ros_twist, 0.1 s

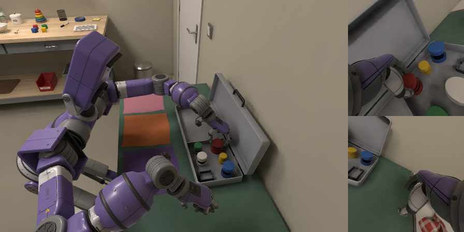R 578 -292 953, 0 0 -100, 100 1 0, 57, tips 15 11 124, 24 83 125, 7 83 125, -10 40 66. L 684 83 866, 0 0 -100, -100 9 0, 46, tips 15 -15 124, 23 -76 125, 6 -76 125, -10 -43 56. Base. Camera 535 -638 1613, -7 77 -64, 100 9 0

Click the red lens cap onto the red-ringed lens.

right_twist: {linear: {x: 0.000, y: 0.000, z: 0.000}, angular: {x: 0.00, y: 0.00, z: 0.00}}
right_gripper: {position: 0.058}
right_thumb: {thumb_x: 0.000, thumb_y: 0.000, thumb_z: 0.000}
right_index: {index_x: 0.000, index_y: 0.000, index_z: 0.000}
right_middle: {middle_x: 0.000, middle_y: 0.000, middle_z: 0.000}
right_ring: {ring_x: 0.000, ring_y: 0.000, ring_z: 0.000}
left_twist: {linear: {x: 0.001, y: -0.005, z: -0.017}, angular: {x: 0.00, y: 0.00, z: 0.00}}
left_gripper: {position: 0.031}
left_thumb: {thumb_x: 0.000, thumb_y: 0.000, thumb_z: 0.000}
left_index: {index_x: 0.000, index_y: 0.000, index_z: 0.000}
left_middle: {middle_x: 0.000, middle_y: 0.000, middle_z: 0.000}
left_ring: {ring_x: 0.000, ring_y: 0.000, ring_z: 0.000}
cmd_vel: {linear: {x: 0.000, y: 0.000}, angular: {z: 0.00}}
